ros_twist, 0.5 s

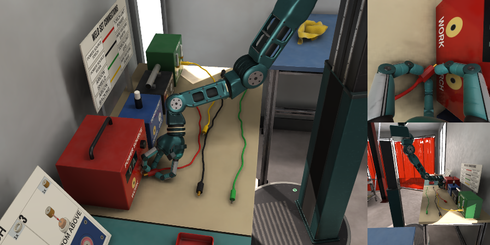R 607 182 12, 63 23 -74, 64 -69 34, 27, tips 0 -21 136, 19 11 136, -19 11 136. Base. Camera 543 1099 943, -5 -78 -62, -99 10 -5

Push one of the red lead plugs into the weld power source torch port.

twist: {linear: {x: 0.000, y: 0.001, z: -0.005}, angular: {x: 0.00, y: 0.00, z: 0.00}}
gripper: {position: 0.019}
thumb: {thumb_x: 0.000, thumb_y: 0.003, thumb_z: -0.001}
index: {index_x: -0.011, index_y: -0.006, index_z: -0.002}
middle: {middle_x: 0.004, middle_y: -0.002, middle_z: -0.002}
cmd_vel: {linear: {x: 0.000, y: 0.000}, angular: {z: 0.000}}
